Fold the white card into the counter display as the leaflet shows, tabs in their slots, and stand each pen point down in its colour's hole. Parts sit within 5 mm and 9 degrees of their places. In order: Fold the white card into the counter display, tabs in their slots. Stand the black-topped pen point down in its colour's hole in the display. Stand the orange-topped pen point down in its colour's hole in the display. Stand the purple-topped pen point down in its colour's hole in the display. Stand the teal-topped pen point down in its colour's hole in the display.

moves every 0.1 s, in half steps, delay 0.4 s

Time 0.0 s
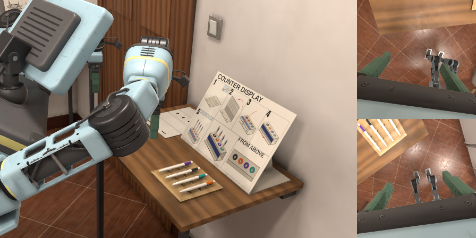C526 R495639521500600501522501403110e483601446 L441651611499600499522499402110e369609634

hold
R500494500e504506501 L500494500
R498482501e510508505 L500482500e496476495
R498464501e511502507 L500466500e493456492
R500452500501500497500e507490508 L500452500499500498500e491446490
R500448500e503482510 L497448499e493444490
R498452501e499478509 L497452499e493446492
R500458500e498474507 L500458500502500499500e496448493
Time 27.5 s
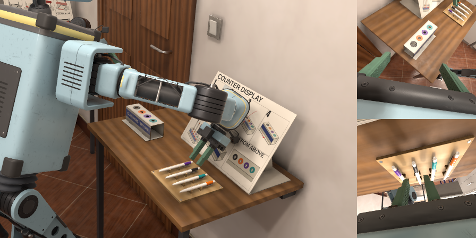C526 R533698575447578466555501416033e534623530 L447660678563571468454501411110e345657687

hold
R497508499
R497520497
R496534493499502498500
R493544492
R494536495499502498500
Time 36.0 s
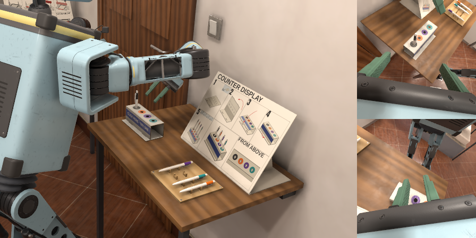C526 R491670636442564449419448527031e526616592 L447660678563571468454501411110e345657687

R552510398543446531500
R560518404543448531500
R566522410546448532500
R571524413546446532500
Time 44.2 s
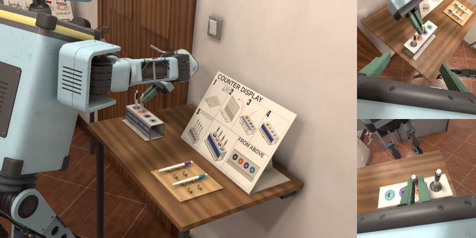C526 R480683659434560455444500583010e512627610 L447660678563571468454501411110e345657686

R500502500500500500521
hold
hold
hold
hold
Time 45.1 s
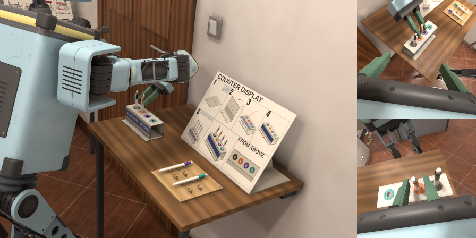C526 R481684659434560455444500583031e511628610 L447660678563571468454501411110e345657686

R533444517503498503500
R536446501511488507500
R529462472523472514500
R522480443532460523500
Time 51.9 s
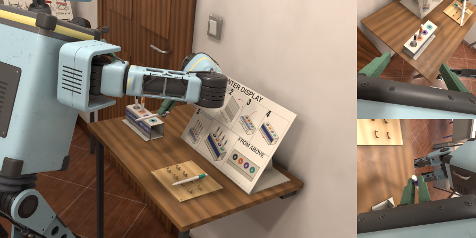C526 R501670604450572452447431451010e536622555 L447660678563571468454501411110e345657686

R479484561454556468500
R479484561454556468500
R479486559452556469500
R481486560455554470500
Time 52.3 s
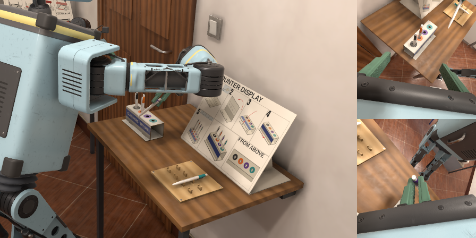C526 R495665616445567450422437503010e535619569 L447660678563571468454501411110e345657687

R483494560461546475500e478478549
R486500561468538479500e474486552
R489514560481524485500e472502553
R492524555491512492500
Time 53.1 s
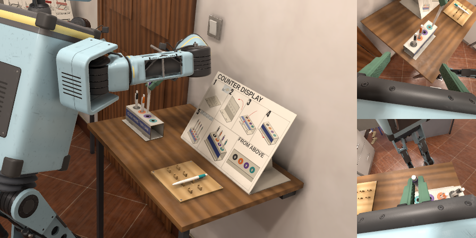C526 R487660642435561455442497581010e526614592 L447660678563571468454501411110e345657686

hold
hold
R500502500499500503500
R502508499
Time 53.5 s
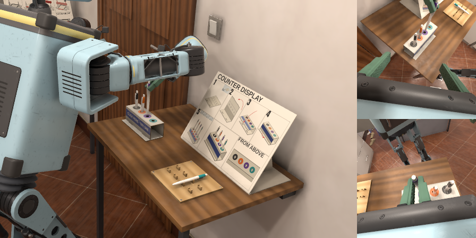C526 R486665650435562456444500583010e522616598 L447660678563571468454501411110e345657686

R501524497499500503500
R499538498
R499548498
R500552500
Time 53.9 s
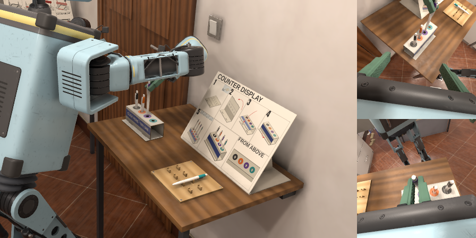C526 R486665650434561456444500583010e522616599 L447660678563571468454501411110e345657686

R500554500500500500500
R497550499
R497536499
R500518500
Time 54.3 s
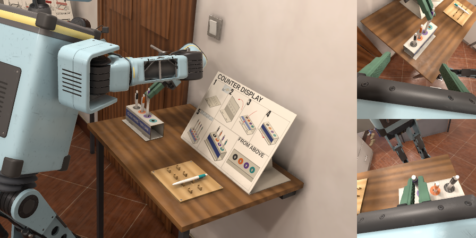C526 R487674650434560455444500583010e521621599 L447660678563571468454501411110e345657686

hold
hold
hold
R500500500500500500521
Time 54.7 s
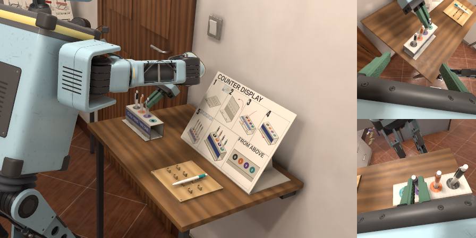C526 R486682649434560455444500583010e520626601 L447660678563571468454501411110e345657686

hold
hold
hold
R503492503
R511480507
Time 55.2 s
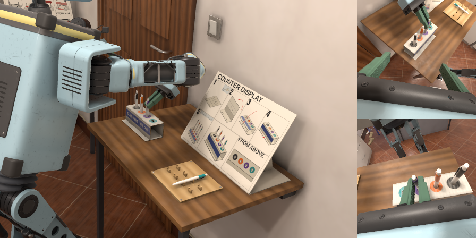C526 R486683649434560455444500583016e520626601 L447660678563571468454501411110e345657686

R521464514501498502500
R534446516503496501500
R537444499511488507500
R532460467524474516500
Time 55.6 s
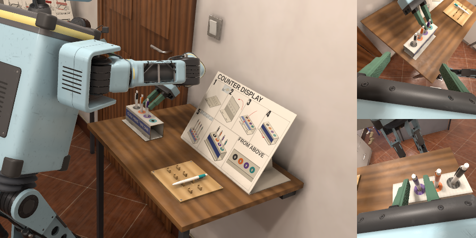C526 R486683649434560455444500583031e520626601 L447660678563571468454501411110e345657686

R525482438532460523500
R523492419540452527500e545490429
R520498410545448530500
R519500408545448530500
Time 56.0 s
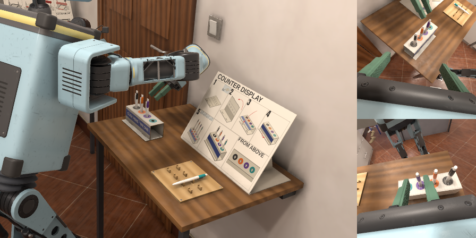C526 R493673652434560455441496580031e519622602 L447660678563571468454501411110e345657686

R519500408545446530500
R519500408545446530500
R520500410546448532500
R520500410546446532500
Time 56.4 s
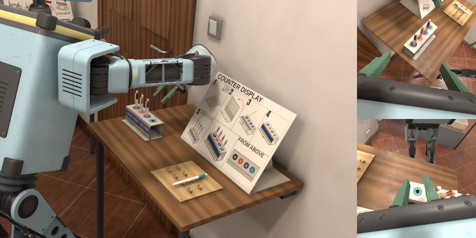C526 R498670635439562451422463551031e529620587 L447660678563571468454501411110e345658687

R523504413543446531500
R529508420543446531500
R539514425546446532500e501496416
R547520431546446532500e497494423
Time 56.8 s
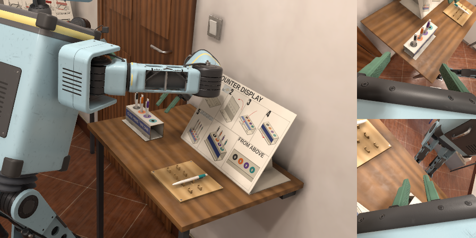C526 R502670616445566450423436501031e535621567 L447660678563571468454501411110e345658687

R553524435545446530500
R554526437545448530500
R556524438545448530500
R556526438546446532500
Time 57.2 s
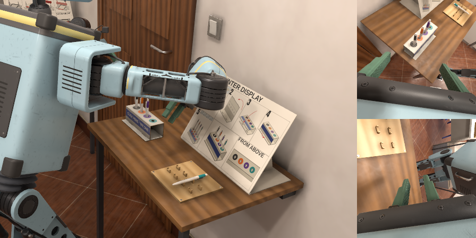C526 R508672598449571452449430451031e536622548 L447660678563571468454501411110e345657687

R556526438546444532500
R556526438547446529500
R552526440544448528500
R549530443542450527500
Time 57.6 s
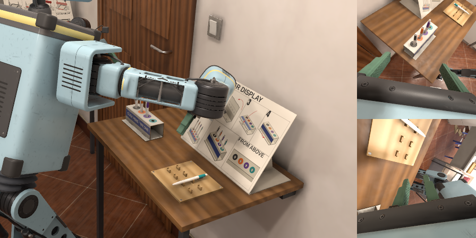C526 R518677586451575456484443419031e534621533 L447660678563571468454501411110e345657686

R539542456534460521500
R523560474521476514500
R511562488509488508500
R503548497
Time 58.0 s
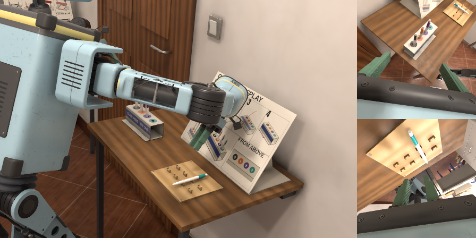C526 R532683571450578464534479408031e531620522 L447660678563571468454501411110e345657686

R500528500
hold
R500502500
hold
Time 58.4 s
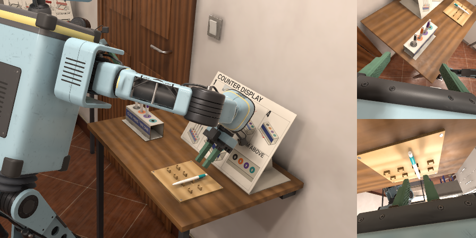C526 R538693564447578467553500415031e531621521 L447660678563571468454501411110e345657686

hold
R498508501
R498518501
R501534502502500499500
R501542502
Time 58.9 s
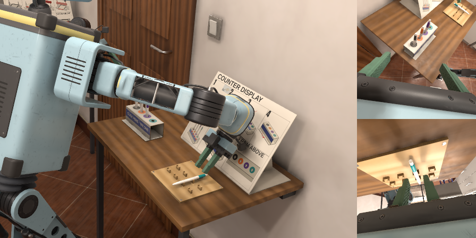C526 R538698564448578467554500416031e531622522 L447660678563571468454501411110e345657686

R500534500
R500518500
R500506500
R500502500
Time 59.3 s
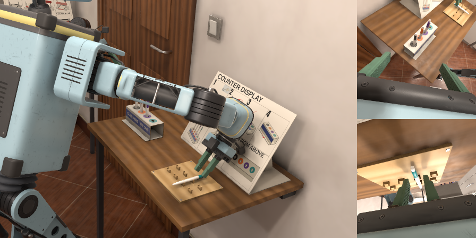C526 R538703564448579467554500416031e532623523 L447660678563571468454501411110e345657686

R500500500499500498470
hold
R500500500500500500500
hold
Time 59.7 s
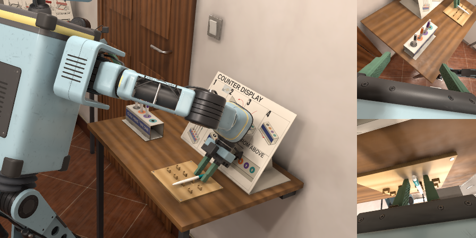C526 R538707564448579467554500416031e532625525 L447660678563571468454501411110e345657686

hold
hold
hold
hold
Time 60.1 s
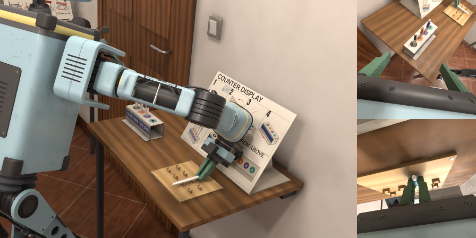C526 R538707564448579467554500416010e532625525 L447660678563571468454501411110e345657686

R500486500
R500466500
R499444503497502499500
R494430506492508496500
R481430519482520489500
R467440529471534482500
R458450538461546477500
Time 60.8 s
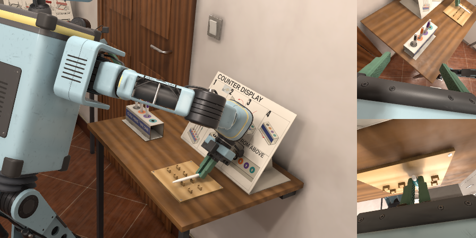C526 R538704564448579467554500416010e532624524 L447660678563571468454501411110e345657686

R451456545456552472500
R450458547455554470500e512496532
R448458548454556468500
R448456548452558469500
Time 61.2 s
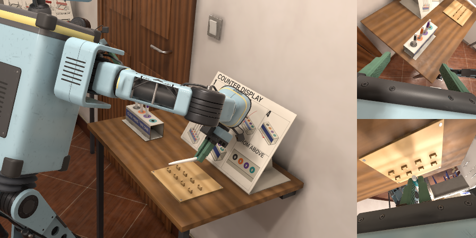C526 R535691567450579465544489411010e531621521 L447660678563571468454501411110e345657686

R447460546453558471500
R448458548453556471500
R450460549453556471500
R453464552452556469500
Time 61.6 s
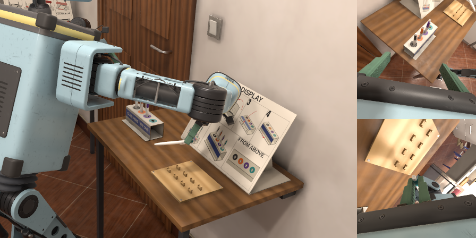C526 R523680578452577459496451413010e533620527 L447660678563571468454501411110e345657686

R459470557452556469500
R467476561454556468500e506490565
R472480563454556468500e503488568
R473482567454556468500e499490571
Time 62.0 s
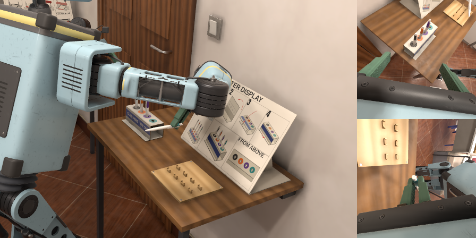C526 R512671588450573453452431445010e535621538 L447660678563571468454501411110e345657686

R473484569454556468500e496490568
R475486568454556468500e494490567
R475484568454558468500e491488566
R475484568455556470500e489486560
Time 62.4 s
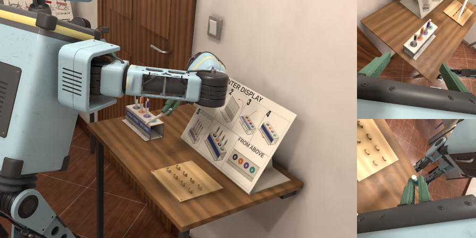C526 R504665601446568450424436496010e537619552 L447660678563571468454501411110e345657686

R475486568455554470500e486484557
R477492568460548473500e483486560
R481500567468540479500
R486516561481524487500
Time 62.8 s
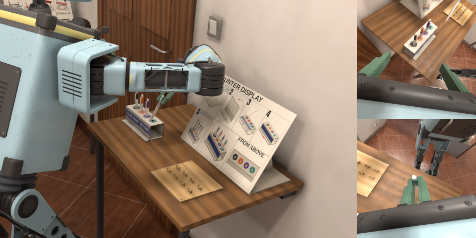C526 R499662616440564451421462548010e535617566 L447660678563571468454501411110e345657686

R491526557492512494500
R497522543497504497500
R498516526
R497510511
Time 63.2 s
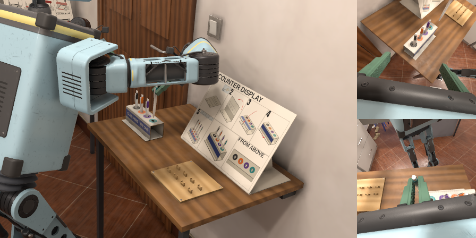C526 R494660631435562455440495580010e532614579 L447660678563571468454501411110e345657686

hold
hold
R503502501499500503500
R504508501499500504500
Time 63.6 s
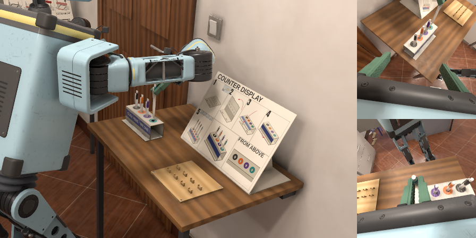C526 R493664640435562456444501583010e528616589 L447660678563571468454501411110e345657686

R504522501499500504500
R503536501499500503500
R500548500
R497552499
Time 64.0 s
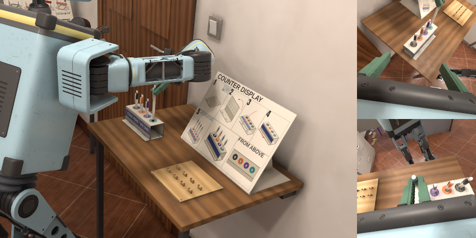C526 R493665641434561456444500583010e527617589 L447660678563571468454501411110e345657686

R497556499
R499552498500500500500
R500536500
R500518500
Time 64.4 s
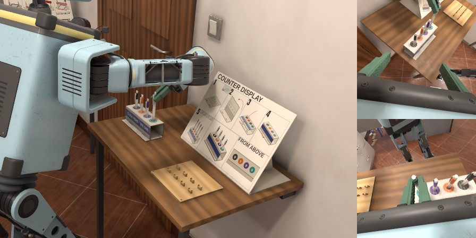C526 R493672641433559455444500583010e526621591 L447660678563571468454501411110e345657686

R500506500
hold
hold
R500500500500500500521
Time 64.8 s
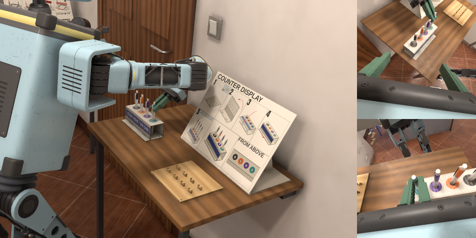C526 R493682641433559455444500583010e525626592 L447660678563571468454501411110e345657686

hold
hold
hold
R500498500
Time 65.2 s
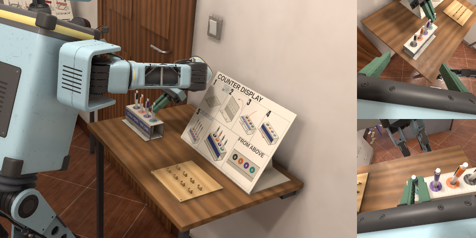C526 R493683641433559455444500583011e525627592 L447660678563571468454501411110e345657686

R506486505
R513470508
R521446514
R524428518
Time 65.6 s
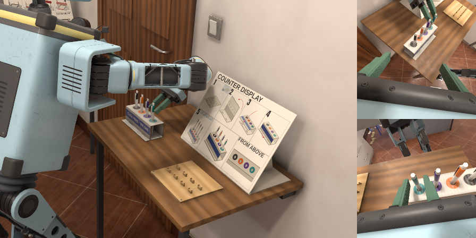C526 R493683641433559455444500583031e525627592 L447660678563571468454501411110e345657686

R519416513e500456506
R511414507
R505432503
R503456501
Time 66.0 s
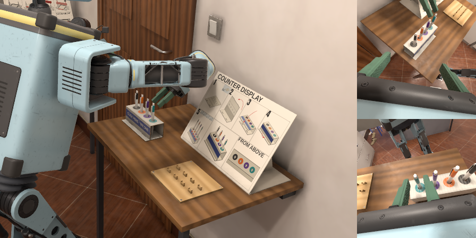C526 R495677642433559455444500583031e525624593 L447660678563571468454501411110e345657686

R500480500
R500494500
hold
hold
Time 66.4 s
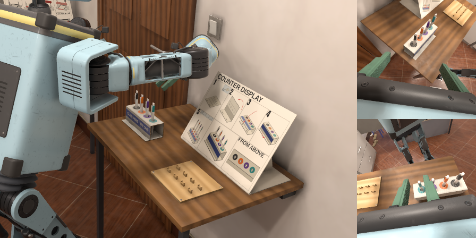C526 R498659644433560455444500583031e525616593 L447660678563571468454501411110e345657686

hold
hold
hold
hold
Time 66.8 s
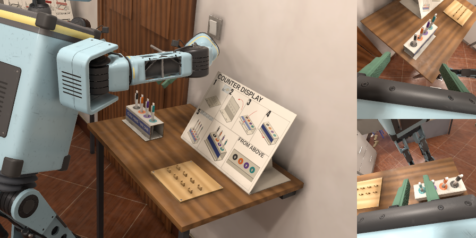C526 R498657644433559455444500583031e525615593 L447660678563571468454501411110e345657686

hold
hold
hold
hold
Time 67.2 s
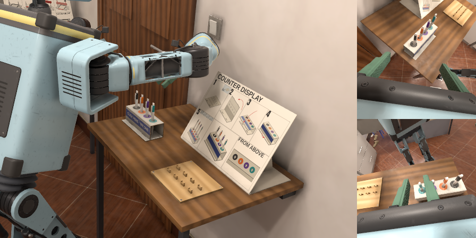C526 R498657644433559455444500583031e525615593 L447660678563571468454501411110e345657686

done
